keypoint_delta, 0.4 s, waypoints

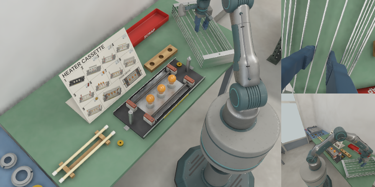R 315 1267 1361, -2 100 0, -96 -2 -29, 31. Base. Camera 1347, -1 82 58, 100 2 0

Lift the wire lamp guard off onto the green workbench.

R498510499495499498512500503 B500500500
